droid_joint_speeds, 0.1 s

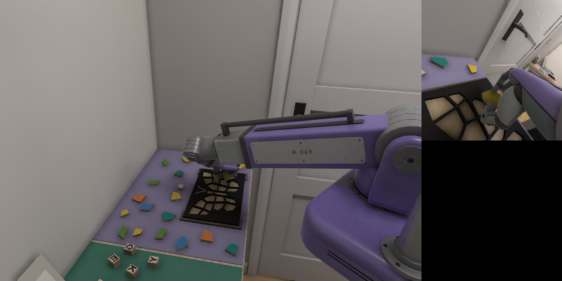R joints -19 71 72 -41 -96 134, 539 20 43, 8 -21 -97, -30 -94 18, 9, tips 17 27 104, 18 69 105, 7 32 70, -8 29 65, -16 31 56. Torso joints 701. Base. Camera -56 634 650, 66 -58 -47, -65 -76 2

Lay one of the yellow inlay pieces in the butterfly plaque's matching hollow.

[0.15, -0.02, 0.018, 0.35, -0.25, 0.74, 1.00, 0.000, 0.000, 0.000, 0.000, 0.000, 0.000, 0.000, 0.000, 0.000, 0.000, 0.000, 0.000, 0.000, 0.000, 0.000, 0.000, 0.000, 0.000, 0.00]
